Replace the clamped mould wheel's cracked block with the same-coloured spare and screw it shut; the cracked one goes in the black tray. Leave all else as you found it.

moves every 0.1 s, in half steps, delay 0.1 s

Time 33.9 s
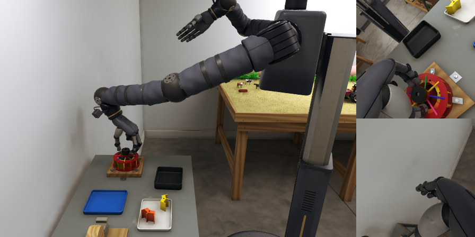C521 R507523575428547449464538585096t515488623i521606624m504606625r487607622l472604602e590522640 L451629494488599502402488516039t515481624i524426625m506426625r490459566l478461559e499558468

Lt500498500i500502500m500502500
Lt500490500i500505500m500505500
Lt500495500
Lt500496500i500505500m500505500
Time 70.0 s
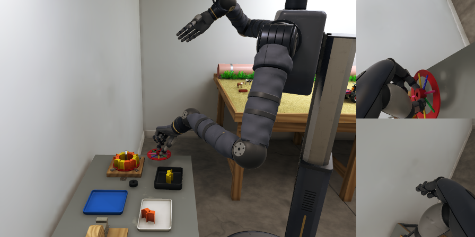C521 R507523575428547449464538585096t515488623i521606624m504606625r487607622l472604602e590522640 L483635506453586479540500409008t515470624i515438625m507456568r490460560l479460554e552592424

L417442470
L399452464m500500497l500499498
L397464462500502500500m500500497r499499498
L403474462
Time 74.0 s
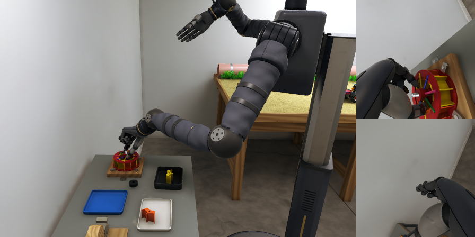C521 R507523575428547449464538585096t515488623i521606624m504606625r487607622l472604602e590522640 L452632495452585481538501407019t515477624i515429625m506457573r490460565l479461559e534582421

L502450494m500500501
L504448490
L506460488
L504476492
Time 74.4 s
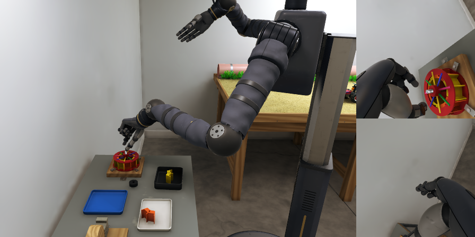C521 R507523575428547449464538585096t515488623i521606624m504606625r487607622l472604602e590522640 L452622493451585481538501407019t515477624i515429625m506457574r490460566l479461559e533579418

hold
L500498500
hold
hold
Lt500501500i500498500m500500501
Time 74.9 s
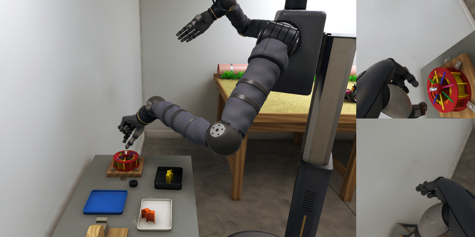C521 R507523575428547449464538585096t515488623i521606624m504606625r487607622l472604602e590522640 L453620493452585481538501407019t515477624i515429625m506457574r490460566l479461559e532577416

Lt500508502i501489502m499499512
Lt500521502i503478502m498489532
Lt500530499i503471499m498460547
Lt500527497i506477497m498439538
Li506486497m502454519
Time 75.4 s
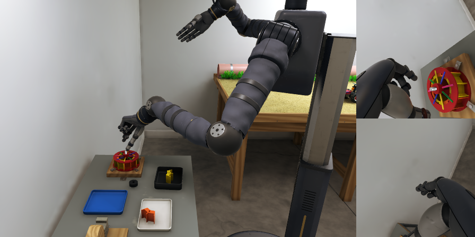C521 R507523575428547449464538585096t515488623i521606624m504606625r487607622l472604602e590522640 L453620493452585481538501407053t515496626i518408627m505447606r490460566l479461559e532577416

Lm503472502
Lm502490499
hold
L502494496500494498500t500492501i500508501m500512500
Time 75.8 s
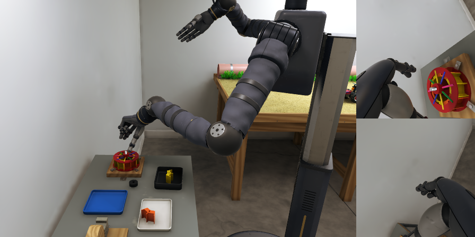C521 R507523575428547449464538585096t515488623i521606624m504606625r487607622l472604602e590522640 L453620493452585481538501407096t515512623i524394624m506396625r490460566l479461559e532577416

L504482490502486494500t500489501i500512501m500513500
L507490474506470484500t500485501i500513500m500513500
L513516450509446472500t500487500i500511500m500512500
L517538434515430466500t500488500i500512500m500512500
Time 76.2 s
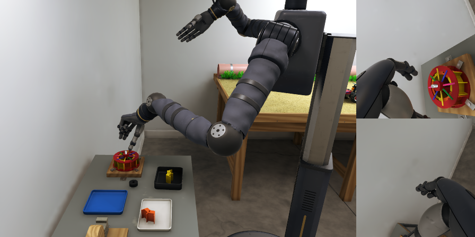C521 R507523575428547449464538585096t515488623i521606624m504606625r487607622l472604602e590522640 L454619490459589478549500413080t515501624i523406625m506407625r490460566l479461559e533578417

L518546426523424463500t500487500i500513500m500512500
L520548424527424465500t500489500i500511500m500505500
L520548424529426471500t500496500i500505500m500505500
L519542438526440479500t500497500i500503500
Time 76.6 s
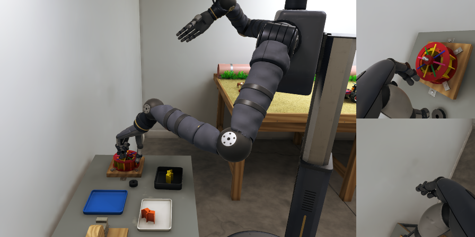C521 R507523575428547449464538585096t515488623i521606624m504606625r487607622l472604602e590522640 L459628474497598481586493450051t515486624i523421625m506421625r490460566l479461559e540583417

L513534458518462488500t501500500m500501500
L506522480510480494500t500494500i500504500m500502500r500500499l500499499
L502510494t500499500i500501500m500501500r500500501l500499500
L500502500t500494500i500503500m500504500r500500499l500500499
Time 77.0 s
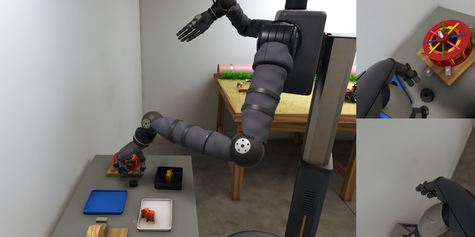C521 R507523575428547449464538585096t515488623i521606624m504606625r487607622l472604602e590522640 L463636465512599497597488479045t515483624i523424625m506423625r490460566l479461559e548586417

Lt500501500i500499500m500500501r500500501l500500501
Lm500499500
L500506500i500498500
L498518500
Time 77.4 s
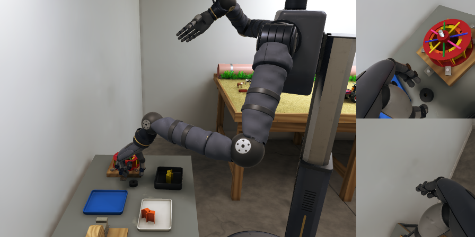C521 R507523575428547449464538585096t515488623i521606624m504606625r487607622l472604602e590522640 L463636465512599497597488479042t515482624i523425625m506424625r490460566l478461559e548586417

L496528500
L496532500
L500532500
L500530500
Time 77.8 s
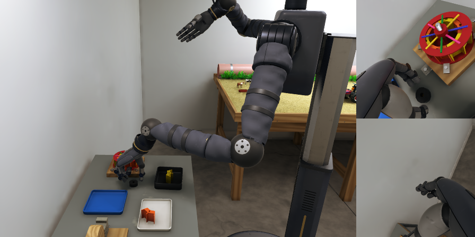C521 R507523575428547449464538585096t515488623i521606624m504606625r487607622l472604602e590522640 L462642465512599497597488479044t515482624i523424625m506423625r490460566l478461560e548587418

L502522500500502500500
hold
hold
Lt500495500i500504500m500504500
Lt500488500i500512500m500511500
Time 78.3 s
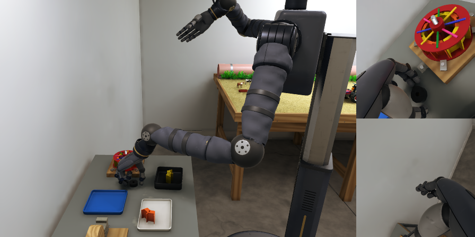C521 R507523575428547449464538585096t515488623i521606624m504606625r487607622l472604602e590522640 L462646465512599497597488478044t515482624i523424625m506423625r490460566l478461560e549588419

Lt500489500m500511500
Lt500496500i500501500m500501500r500500499
Lt501492498i500502499m500502499r500500497l501500498
Lt501486496i499504498m500504498
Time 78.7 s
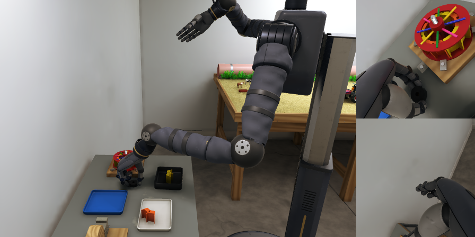C521 R507523575428547449464538585096t515488623i521606624m504606625r487607622l472604602e590522640 L462646465512599497597488478027t515474625i524433626m506432625r490460566l478461560e549588419

L500498500i499507498m500506498r500500497l501500497
L498482500i499507499m500508498r500500497
L498464502500494500500r500500497l500500498
L494450514500472500500r500500497l500500498
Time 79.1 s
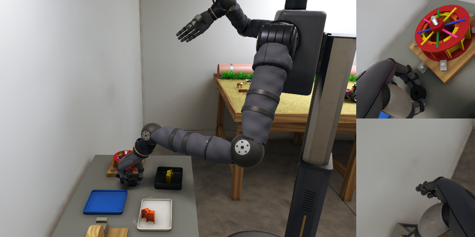C521 R507523575428547449464538585096t515488623i521606624m504606625r487607622l472604602e590522640 L462644465512599497597488478024t515471624i523432625m506431625r490460563l479461557e548588419

L491444528500446500500r500500497l500500498
L485450538500426500500t500488497l500499498
L483462544500416500500r500499497l500499498
L483468548498410500500
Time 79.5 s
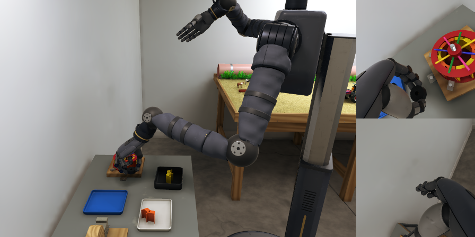C521 R507523575428547449464538585096t515488623i521606624m504606625r487607622l472604602e590522640 L460634470512599502598488514024t515472624i523433625m506432625r490460559l479460554e546592429

L483470548498408500500l500499498
L483470548500410500500
L483470548500410500500r499499499
L483470548498410500500
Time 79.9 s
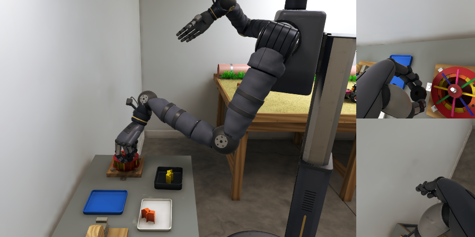C521 R507523575428547449464538585096t515488623i521606624m504606625r487607622l472604602e590522640 L456627480508599509568488572024t515472624i523433625m506432625r490459557l478459552e538596455

L483470548498410500500
L485476546500412500500r500499499l500499499
L487486542500422500500e458442601
L493506526500452500500e477462563
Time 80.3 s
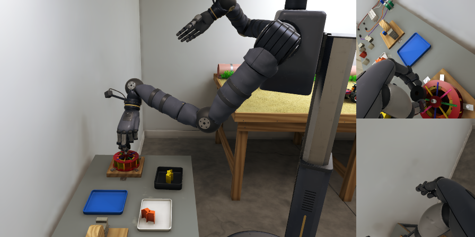C521 R507523575428547449464538585096t515488623i521606624m504606625r487607622l472604602e590522640 L452621491500599512508488599024t515472624i523433625m506432625r490458557l478458551e527587479

L498524512e490488514
L500522498500498500500e496502492
L500508496500500500500
hold
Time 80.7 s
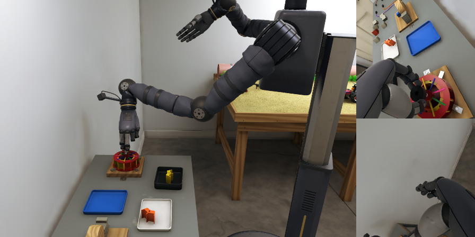C521 R507523575428547449464538585096t515488623i521606624m504606625r487607622l472604602e590522640 L451624494498599511486488598024t515472624i523433625m506432625r490458556l478458551e524582486

hold
L500504504496500498500
L500510504494500498500e492494496
L498512502e492498490
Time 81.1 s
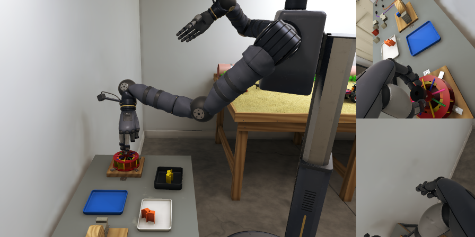C521 R507523575428547449464538585096t515488623i521606624m504606625r487607622l472604602e590522640 L451625494499599510486490599024t515472624i523433625m506432625r490458556l478458551e524582486

L498512500e496500490
L500508500
hold
hold
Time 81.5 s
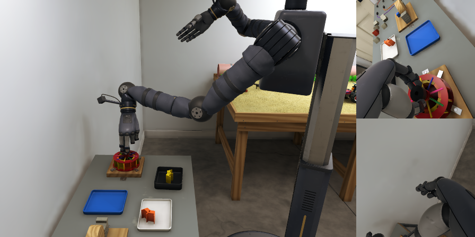C521 R507523575428547449464538585096t515488623i521606624m504606625r487607622l472604602e590522640 L451627495499600509486491599024t515472624i524433625m506432625r490458556l478458551e522582485

hold
hold
hold
L500504500t501482495i499509497m499510496
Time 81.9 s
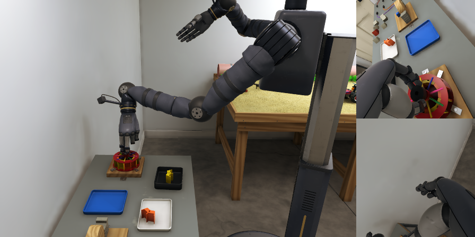C521 R507523575428547449464538585096t515488623i521606624m504606625r487607622l472604602e590522640 L451627495499600509486491599024t515471624i524433625m506432625r490458556l478458551e523582485

L500508500t501481494i499510497m499511496r500499500
L500508500t501479494i499511497m500512496
L502504500500504500500t501479493
L502502500502520500500
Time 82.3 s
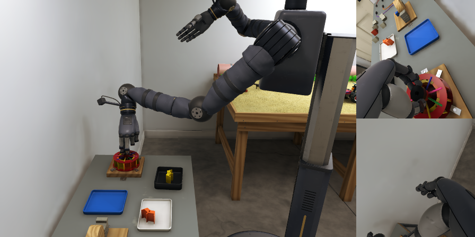C521 R507523575428547449464538585096t515488623i521606624m504606625r487607622l472604602e590522640 L451629495499600509487491599023t515471624i524434625m506433625r490457556l478458551e522582485

L502502498502538500500
L502502498502558500500
L500502498502574500500
L500502498504592500500
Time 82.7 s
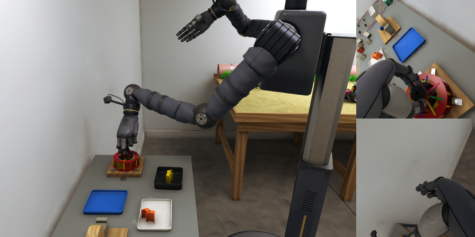C521 R507523575428547449464538585096t515488623i521606624m504606625r487607622l472604602e590522640 L451629494502599510520490597023t516471624i524434625m507433625r490457556l478458551e526586480

L498502498504606498500e528532405
L498502500502612498500e516518390
L500502502500614500500
L500502502500614500500
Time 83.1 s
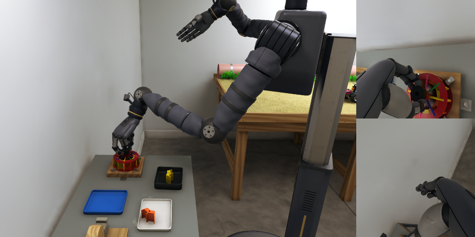C521 R507523575428547449464538585096t515488623i521606624m504606625r487607622l472604602e590522640 L451629494510599506582488555023t516472624i524435625m507433625r490457556l478458551e532592462

L500502502500614500500
L500502504502614500500
L500502504502614498500t499479493i498509497m499510496
L502502502502614498500
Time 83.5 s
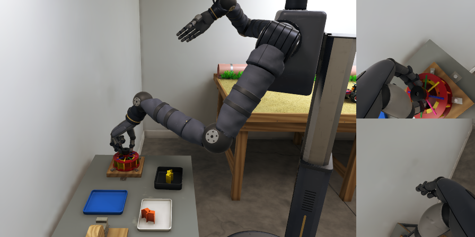C521 R507523575428547449464538585096t515488623i521606624m504606625r487607622l472604602e590522640 L451629495512599496596488474023t516472624i524435625m506433625r490457556l478458551e531590443

L502502502502612500500
L502502502500612500500
L502502502500612500500
L502502502500612498500
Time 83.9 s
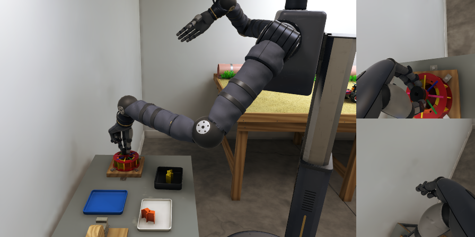C521 R507523575428547449464538585096t515488623i521606624m504606625r487607622l472604602e590522640 L451629495505599488544487411023t515472624i523435625m506434624r490457556l478458551e523581433

L502502502500614498500
L502502502502614498500
L504502502500614498500
L504502502500614500500
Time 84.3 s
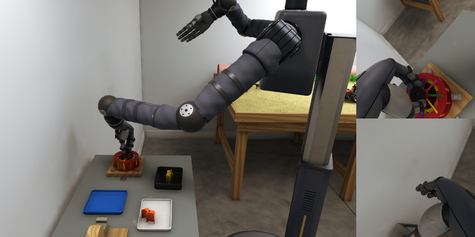C521 R507523575428547449464538585096t515488623i521606624m504606625r487607622l472604602e590522640 L451629494495599489463488408023t515472624i523435624m506434624r490457556l478458551e511572441

L502502502500614500500
L502502502498614500500
L504502500498614500500
L502502500498614500500
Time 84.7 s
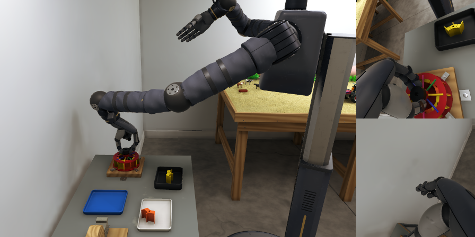C521 R507523575428547449464538585096t515488623i521606624m504606625r487607622l472604602e590522640 L451629494488599497407487466023t515472624i523435624m506434624r490457556l478458551e502563458

L502500500496606500500
L504500502496568500500t499477492i499508498
hold
hold
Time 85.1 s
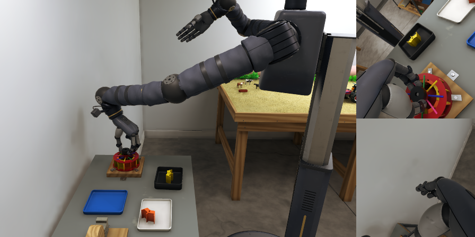C521 R507523575428547449464538585096t515488623i521606624m504606625r487607622l472604602e590522640 L451629494488599503404487526023t516473624i524435625m506434624r490457556l478458551e500558467

hold
Lt499483495i499506499m500507498
Lt499494499i500502500m500502500
Lt500501500i500499500m500499500
Lt500502500i500498500m500498500
L502502502t500502500i500496500m500496500
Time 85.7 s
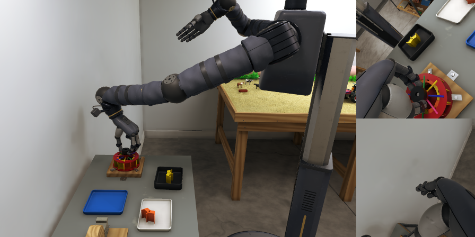C521 R507523575428547449464538585096t515488623i521606624m504606625r487607622l472604602e590522640 L451629494488599503404488526025t516474625i524435625m506434625r490457556l478458551e500558467

Lt499503500i500495500m500495500
Lt499505499i500494500m500495500r500502503l501502503
Ll501503504
Lt499503500m501498501r500502507l500502504
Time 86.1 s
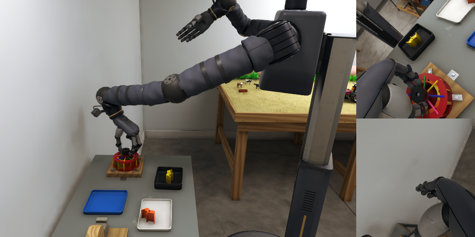C521 R507523575428547449464538585096t515488623i521606624m504606625r487607622l472604602e590522640 L452629494488599503404488527034t516478625i524430625m506429624r490457556l478458551e500559468

Lt499500500i500498500r500500504l501502504
L500500500500494500500r500501503
L500500502500454500500t500499500r500500502l501501503
L500500502502410500500r500500502
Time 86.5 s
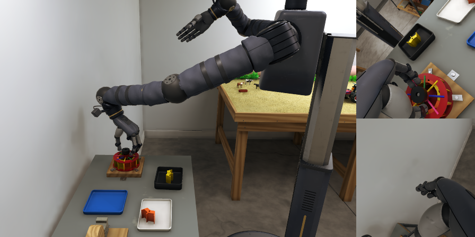C521 R507523575428547449464538585096t515488623i521606624m504606625r487607622l472604602e590522640 L452629494488599503404488525039t515480624i524426625m507427625r490459562l479461557e500559468

L500500500502390500500r500500502e509520442
L500500500500386500500r500500502l500500501
L498500500500386500500
L498500502502386500500l500499501
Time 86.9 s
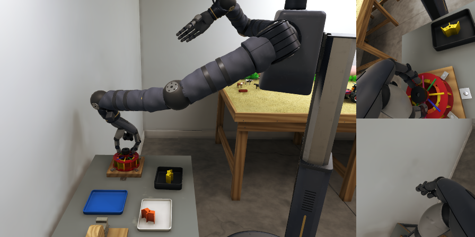C521 R507523575428547449464538585096t515488623i521606624m504606625r487607622l472604602e590522640 L452629495489599493413487453039t515480624i524426625m507427625r490459565l479462558e502563458

L498498502502386502500
L498498500500386502500e554540415
L498500500500386502500
L498500500502386502500
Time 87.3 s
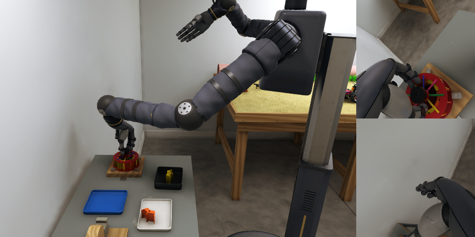C521 R507523575428547449464538585096t515488623i521606624m504606625r487607622l472604602e590522640 L451629495498599487478487403039t515480624i524426625m507427625r490459566l479461559e511572440

L498500500502388502500
L500498500502390500500
L500500500502392500500e544536499
L498500500500392500500
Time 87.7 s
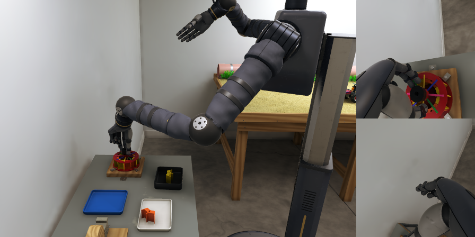C521 R507523575428547449464538585096t515488623i521606624m504606625r487607622l472604602e590522640 L451629494508599489558487419039t515480624i524426625m507427625r490459566l479461559e522579431

L498500500500390500500
L500500498500386502500
L500502498498386500500
L500500498498386500500
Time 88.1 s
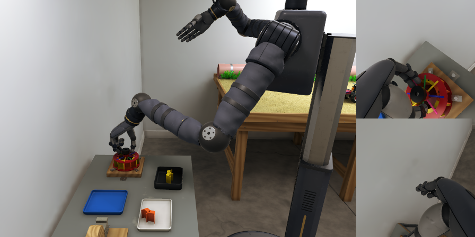C521 R507523575428547449464538585096t515488623i521606624m504606625r487607622l472604602e590522640 L451629494512599499599488488039t515480624i524426625m507427625r490459566l479461559e529587438

L502500500498386500500
L504500500498386498500
L504500500500386498500
L504500500500386498500e470476597
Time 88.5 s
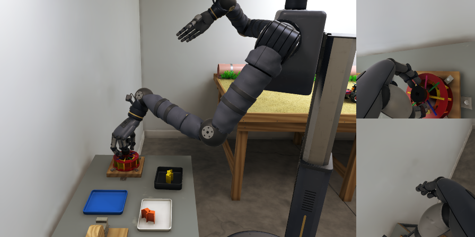C521 R507523575428547449464538585096t515488623i521606624m504606625r487607622l472604602e590522640 L451629494508599509574488566039t515480624i524426625m507427625r490459566l479461559e530591459

L504500500498386498500
L504500502498388498500
L506500504498424498500
L504498504498470498500
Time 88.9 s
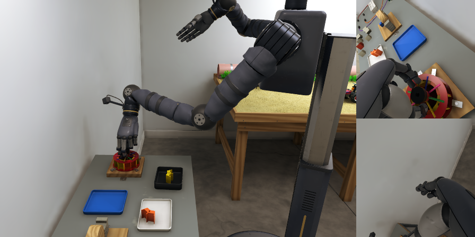C521 R507523575428547449464538585096t515488623i521606624m504606625r487607622l472604602e590522640 L451629494499599513499487599039t515480624i524426625m507427625r490459566l479461559e524585478

hold
hold
Lt500498500i500502500m500503500
Lt500496500i500510500m500505500
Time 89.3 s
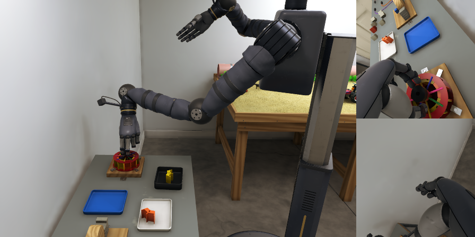C521 R507523575428547449464538585096t515488623i521606624m504606625r487607622l472604602e590522640 L452629494498599511485488598039t515480624i524426625m507427625r490459566l479461559e522583481

Lt500496500m500505500
Lt500496500i500504500m500505500
Lt500496500m500505500
hold
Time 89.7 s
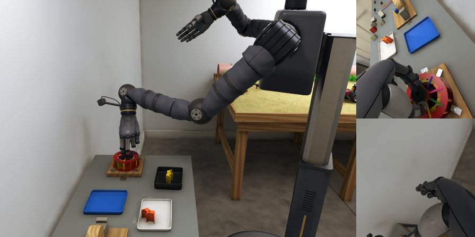C521 R507523575428547449464538585096t515488623i521606624m504606625r487607622l472604602e590522640 L451629494498599511485489598028t515476624i524433625m507432625r490459566l479461559e522583481

Lt500498500i499502500m500501500
Lt501490498i499506499m499505498r500500498l500500498
Lt502482495i499510498m499509496r500500497
Lt502481494i499510497l501500497
L500500500500504500500t501483495i499510497m500509497r500500497
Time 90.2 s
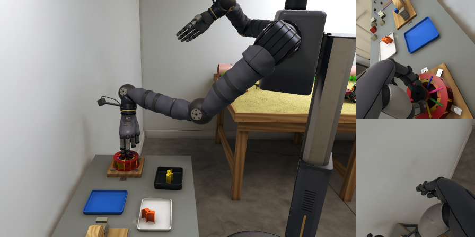C521 R507523575428547449464538585096t515488623i521606624m504606625r487607622l472604602e590522640 L452629494498599511486488598024t515473624i524434625m506436625r490459564l478461558e522583481

L498500498502538500500r500500497l501499498
L496500498502582500500l501499498e529538439
L496500500500608502500t502481494i498511497m500509496r500500497l500500498
L496500500500614502500t502478493i498512497m500510496l500500498
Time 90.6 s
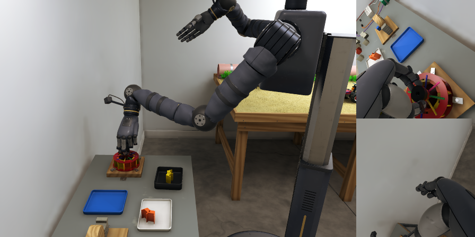C521 R507523575428547449464538585096t515488623i521606624m504606625r487607622l472604602e590522640 L451629494503599512526488596023t515473624i524434625m506436625r490459561l479460555e525587475

L496500502500614500500r500499497l500500498e522518401
L496500502500614498500t502482495i499510497m500508497l500499498
L498500504502614500500t502484496i499509498m500507498r500499498l500499498
L500500504502614500500t502485496r499499498
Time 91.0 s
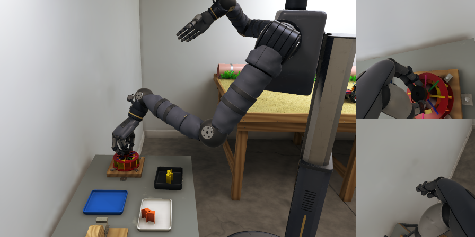C521 R507523575428547449464538585096t515488623i521606624m504606625r487607622l472604602e590522640 L451629494511599505589488543023t515473624i524435625m506436625r490459558l479460552e530591455

L500502506500612500500t502486496i499508498m500506498l500499499
L502502506500612500500r499499499
L504502506502612500500t501488497i499507498m500505498r500499499
L504502506502610498500t501486497i499508498m500506498
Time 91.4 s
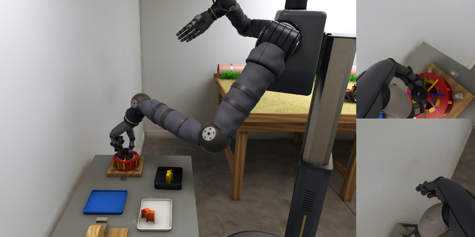C521 R507523575428547449464538585096t515488623i521606624m504606625r487607622l472604602e590522640 L451629494511599495591488461023t515473624i524434626m506436625r490458556l478458551e529586436

L506502504500608498500t502483496i498509497m500508497
L506502504500608498500t503481495i498510497
L506502502500610498500
L506502502500612498500t503482495
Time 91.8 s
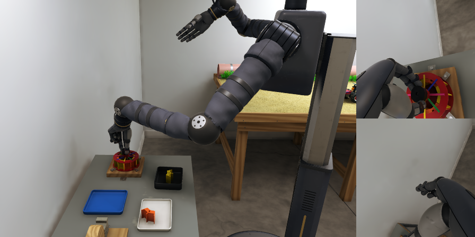C521 R507523575428547449464538585096t515488623i521606624m504606625r487607622l472604602e590522640 L451629494504599488535487407023t514473624i523435625m506436625r490457556l478458551e520577431

L508502500500614500500
L508502500500616500500
L506502498500616498500
L506502498498614498500
